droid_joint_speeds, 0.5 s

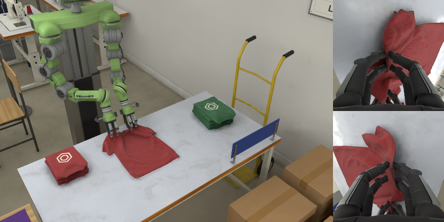R joints -28 -28 52 81 135 100 -1, 479 -55 53, 44 -4 -90, -90 4 -44, 0, tips 20 -3 148, 18 11 148, -18 7 148, -18 -7 147. L joints -23 -21 35 96 137 104 -10, 479 80 53, 44 2 -90, 90 2 44, 0, tips 19 5 147, 18 -10 146, -18 -8 147, -18 8 148. Torso joints 736. Base. Camera 1957 -711 1322, -67 48 -57, 59 81 -1

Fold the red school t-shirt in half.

[0.06, -0.04, 0.00, 0.03, 0.03, -0.03, -0.04, 1.00, 0.000, 0.000, 0.000, 0.000, 0.000, 0.000, 0.000, 0.000, 0.000, 0.000, 0.000, 0.000, -0.11, 0.04, 0.00, -0.05, -0.12, 0.05, 0.13, 1.00, 0.000, 0.000, 0.000, 0.000, 0.000, 0.000, 0.000, 0.000, 0.000, 0.000, 0.000, 0.000, 0.000, 0.000, 0.000, 0.000]
